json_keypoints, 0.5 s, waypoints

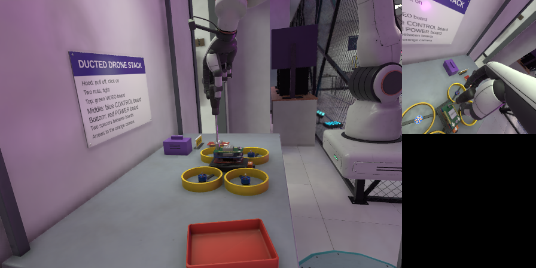R 572 70 1144, 1 2 -100, 49 -87 -1, 47, tips 21 32 177, 34 100 178, 9 101 178, -14 57 94, -30 55 84. Base. Camera 383 887 1215, 28 -93 -25, -96 -27 -8
{"arm": {"points": [570.5, 67.3, 1264.4, 555.7, 99.0, 1144.8, 588.3, 40.2, 1144.1], "thumb": [21.5, 32.0, 176.8], "index": [33.9, 100.4, 178.2], "middle": [8.9, 100.8, 178.1], "ring": [-13.9, 56.8, 93.6], "little": [-30.0, 55.1, 84.4]}, "base": [0.0, 0.0, 0.000]}

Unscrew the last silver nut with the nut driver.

{"arm": {"points": [572.3, 67.6, 1261.6, 586.5, 93.9, 1141.9, 558.1, 44.5, 1141.3], "thumb": [21.5, 38.0, 176.8], "index": [33.8, 94.4, 178.2], "middle": [8.9, 95.8, 178.0], "ring": [-14.0, 56.9, 93.5], "little": [-29.6, 55.1, 84.4]}, "base": [0.1, -0.2, 0.000]}
